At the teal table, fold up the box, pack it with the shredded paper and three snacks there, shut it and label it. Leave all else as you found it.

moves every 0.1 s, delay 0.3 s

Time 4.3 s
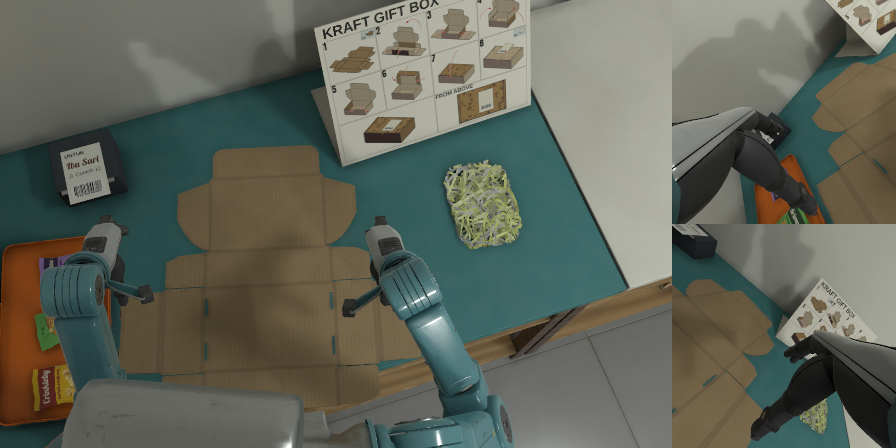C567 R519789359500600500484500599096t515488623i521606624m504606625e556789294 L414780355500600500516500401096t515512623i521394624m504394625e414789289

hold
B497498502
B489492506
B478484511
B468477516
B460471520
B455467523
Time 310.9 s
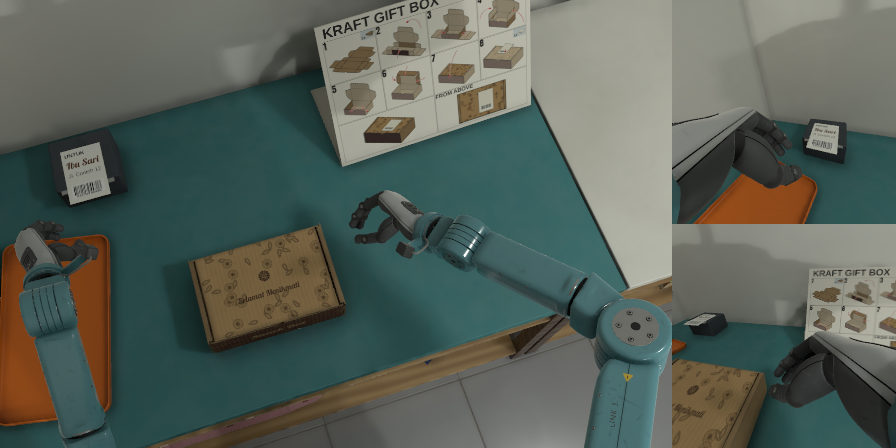C567 R511799379434574487481501598012t515533624i521560625m504561625e600742316 L387789369519583553587510453028t515475625i521432625m504432625e416789271

R479500493501496500500 L481501473500496500500e493502478 B507501479
R480499493501496500500 L482499474500496500500e495502480 B507501480
R481501493500496500500 L483500476500496500500e496503482 B506502480
R482501494499496500500 L483500477500496500500e497502483 B506502481
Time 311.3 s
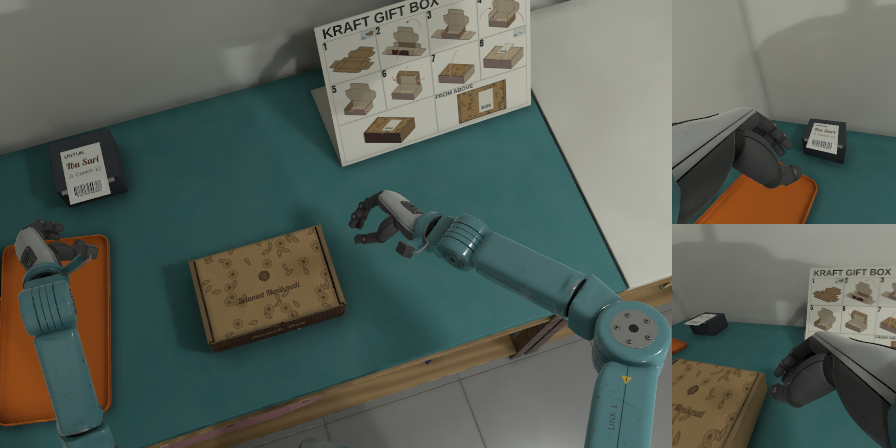C567 R511798379434574487481500598012t515533624i521560625m504561625e599742315 L387789369519583553587510452028t515475625i521432625m504432625e415791272

R482499494500496500500 L483500478500496500500e497502484 B506501482
R484499495500496500500 L486500480500496500500 B505501484
R486501495500497500500 L488501481499497500500 B504501485
R486500495500497500500 L487500482499497500500 B504501486
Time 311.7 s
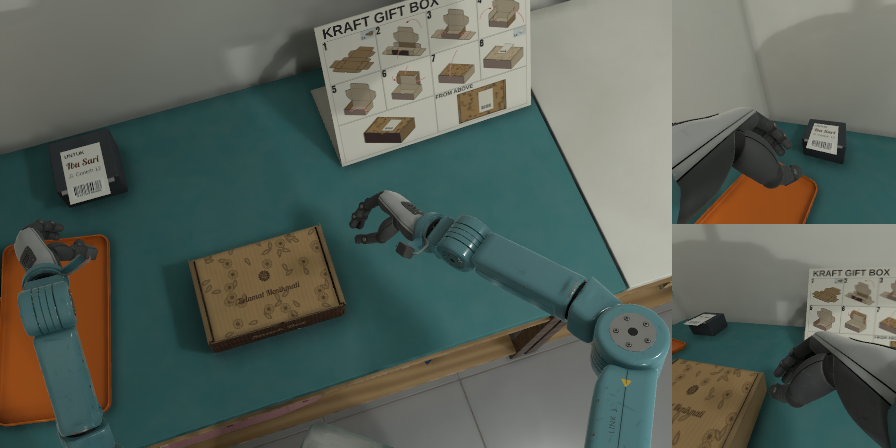C567 R511799379435574487481500598012t515533624i521560625m504561625e599742315 L387789370519583553587510452028t515475625i521432625m504432625e415792273

R487500495 L488500485500497500500 B504501488
R490500497500498500500 L490500487 B504501489
R491500497 L492500489500498500500 B503501490
R492500498500498500500 L493500491 B503501492
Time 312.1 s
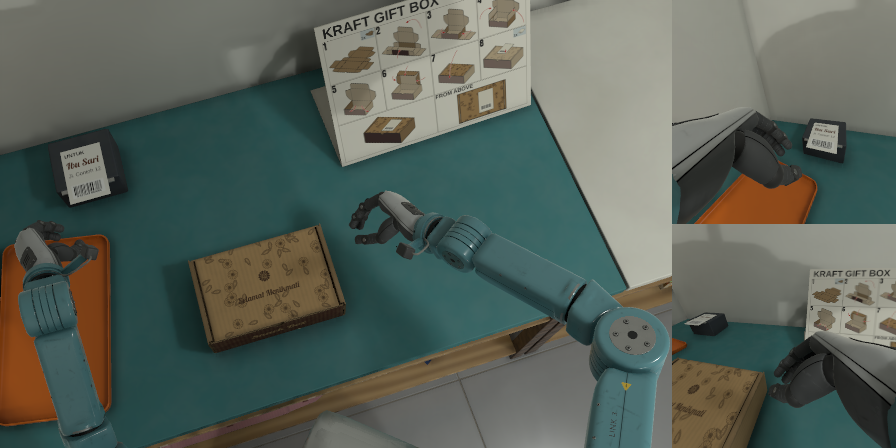C567 R511799379434574487481501598012t515533624i521560625m504561625e599743314 L387789369519583552588510453028t515475625i521432625m504432625e416792273

R494499498 L494500492500499500500 B502501494
R496500499 L496501495500499500500 B501500496
R497500499500499500500 L498500496 B501500497
L499499498
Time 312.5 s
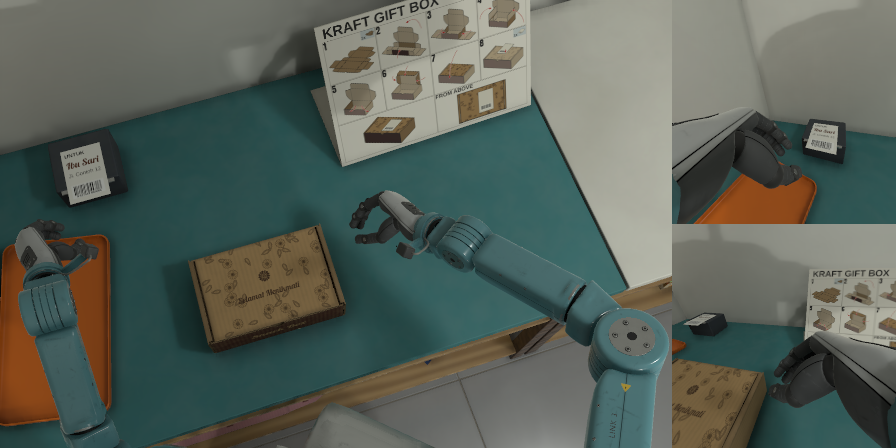C567 R511799379435574487481501598012t515533624i521560625m504561625e599743314 L387789370519583552587510452028t515475625i521432625m504432625e416793274

hold
hold
hold
hold
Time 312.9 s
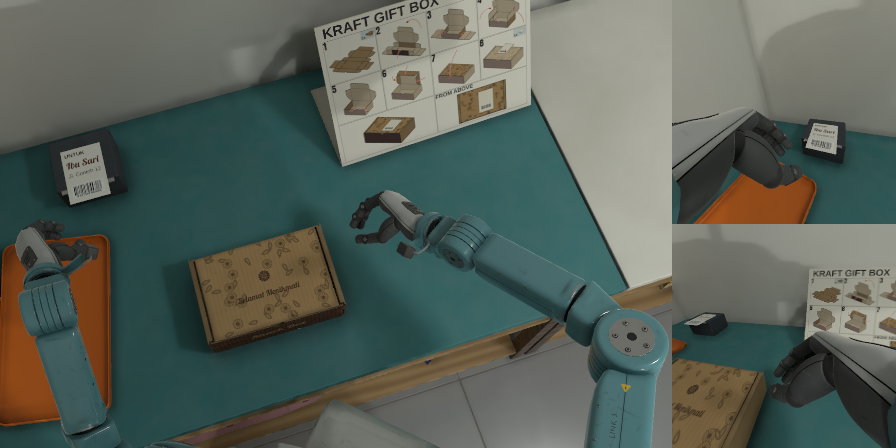C567 R511799379435574486481501598012t515533624i521560625m504561625e598744314 L387789370519583552587510452028t515475625i521432625m504432625e417793274

hold
L503506504504504511500
L506512507507509521500
L507516508508510525500
L506516509509510526500
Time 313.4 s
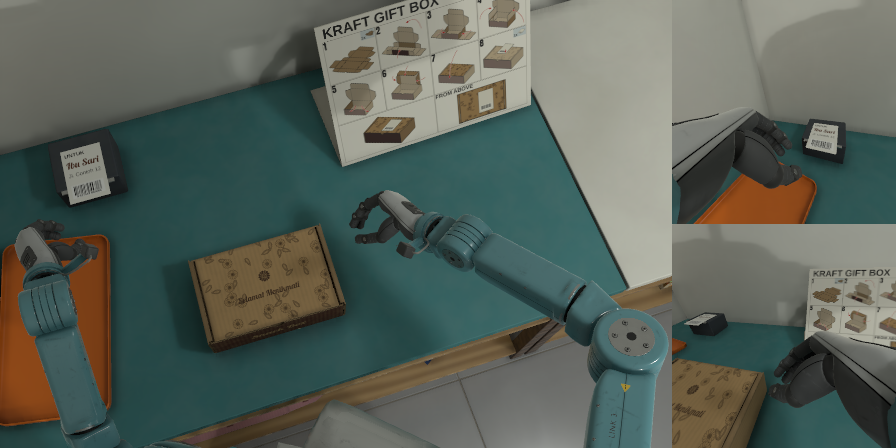C567 R511799379435574487481501598012t515533624i521560625m504561625e598744314 L387789370518583553587512452028t515475625i521432625m504432625e418793272

L507516509509511525500
L507516509509511525500
L505517510510510525500
L505518512510510525500
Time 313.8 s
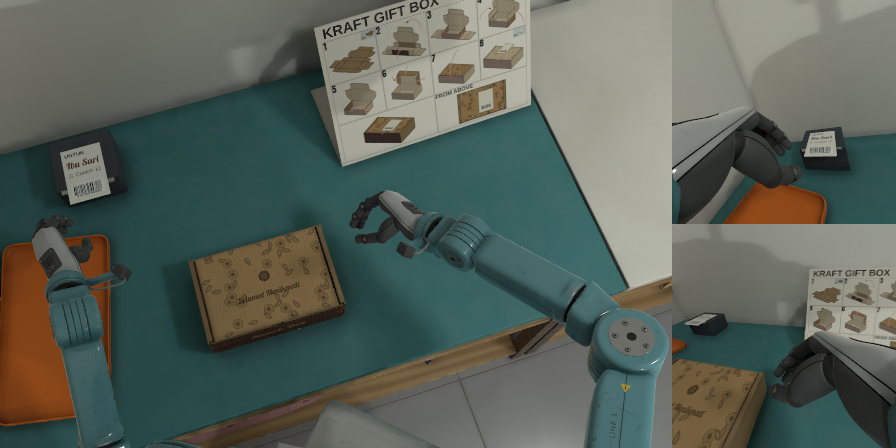C567 R511799379435574487481501598012t515533624i521560625m504561625e598744314 L389795374496579561567547443028t515475625i521432625m504432625e423796263

L503521516509510524500
L501525521507509521500
L497526525505506513500
L495524526502503505500
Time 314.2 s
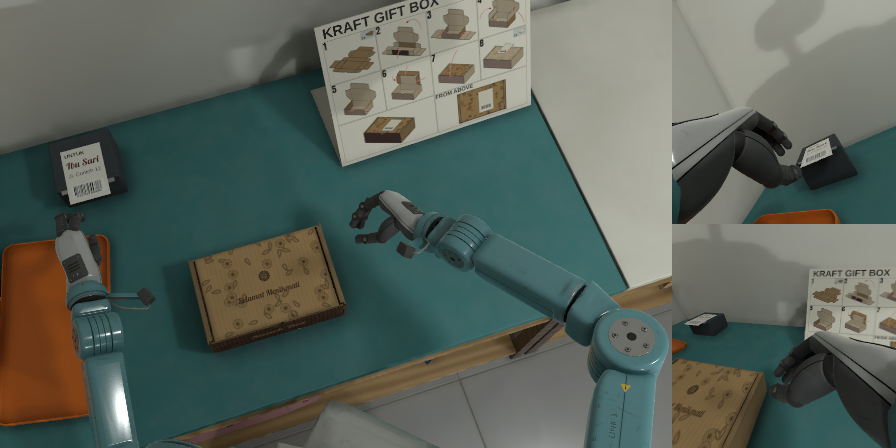C567 R511799379435574487481501598012t515533624i521560625m504561625e598744314 L391803379479565573535574443028t515475625i521432625m504432625e427798262

L496514517
L498504506500500500500
hold
hold
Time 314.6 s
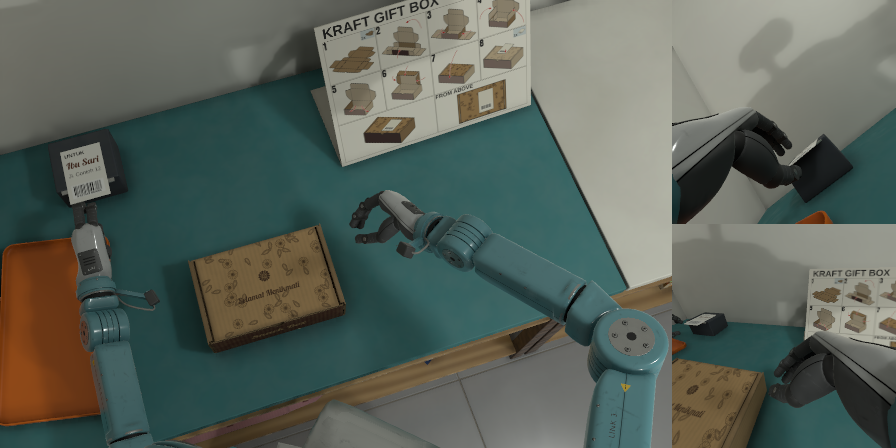C567 R511799379435574487481501598012t515533624i521560625m504561625e598744314 L389813390474557578518582445028t515475625i521432625m504432625e429799272

hold
hold
L499500500
hold
hold
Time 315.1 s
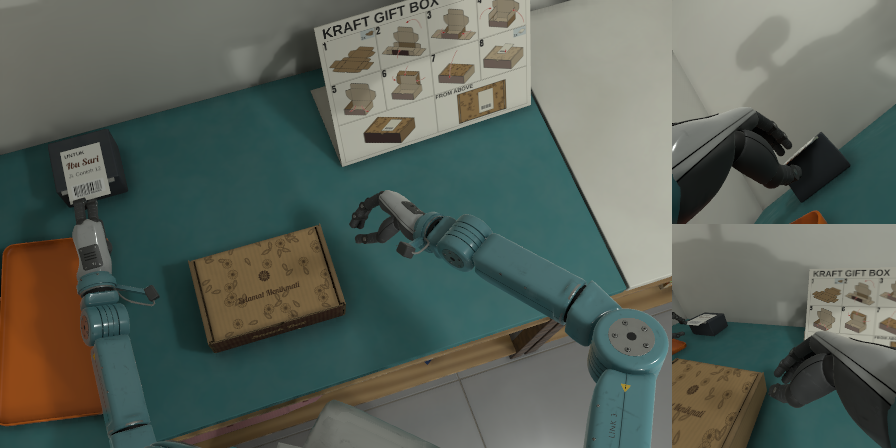C567 R511799379435574487481501598012t515533624i521560625m504561625e598744314 L389813390474557578518582445028t515475625i521432625m504432625e429798272

hold
L498500505
L496500511
L496499514
L496499514
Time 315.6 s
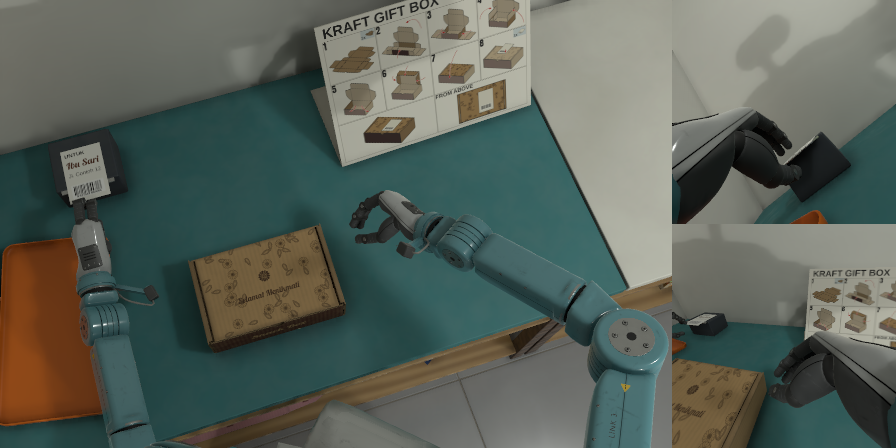C567 R511799379435574487481501598012t515533624i521560625m504561625e598744314 L388813391474557578518582445028t515475625i521432625m504432625e428798273

L496500513
L496500513
L495500514
L496500513
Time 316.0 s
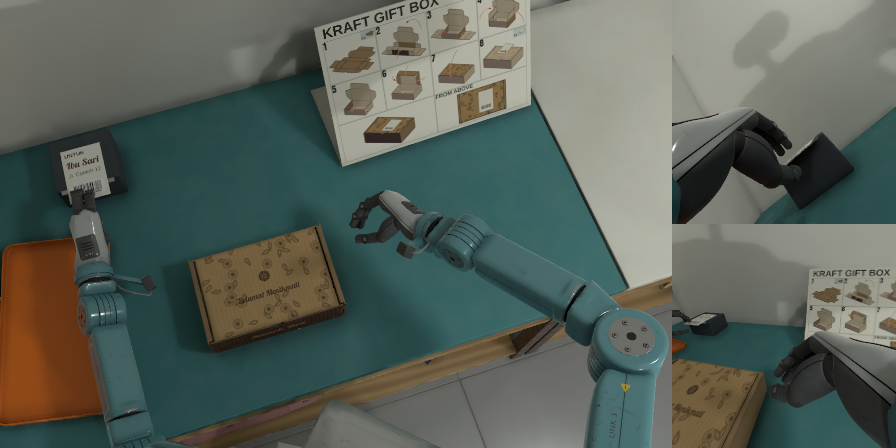C567 R511799379435574487481501598012t515533624i521560625m504561625e598744314 L387813396474557578518582446028t515475625i521432625m504432625e427797280

L498500507
hold
L500500500
hold
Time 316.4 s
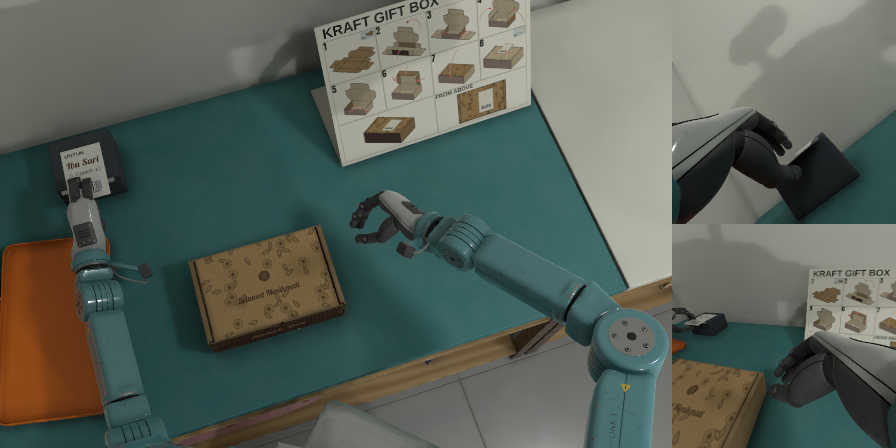C567 R511799379435574487481501598012t515533624i521560625m504561625e598744314 L385813402474557578518582446028t515475625i521432625m504432625e426795285

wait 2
Lt500494500i500505500m500505500
hold
Lt500494500i500505500m500505500
Lt500495500i500505500m500505500
